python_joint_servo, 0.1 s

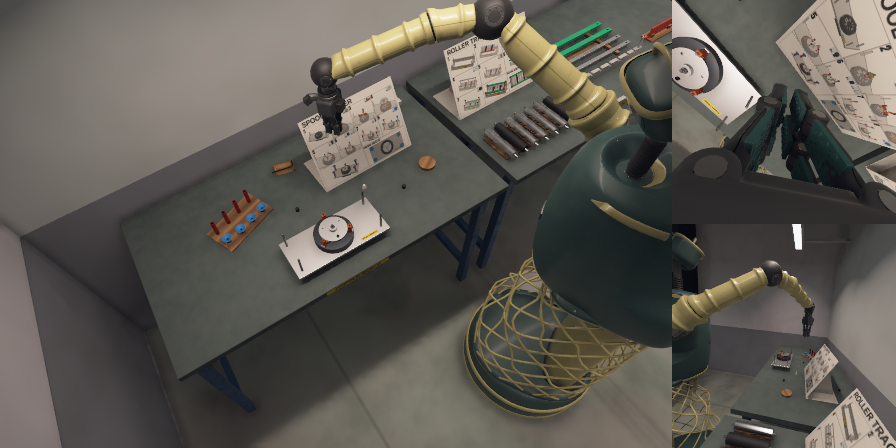R joints 126 6 39 66 -36 -73 29, 908 -14 1191, 0 -1 -100, 8 -100 1, 7. Torso joints 705. Base. Camera 266 916 2289, 34 -44 -83, -88 -47 -11
arm.servo_j([2.204, 0.100, 0.675, 1.148, -0.627, -1.274, 0.508])
arm.gripper.move(0.007)
torso.move(0.705)
base.move(0.000, 0.000, 0.000)

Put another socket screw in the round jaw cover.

arm.servo_j([2.179, 0.033, 0.687, 1.117, -0.607, -1.257, 0.561])
arm.gripper.move(0.000)
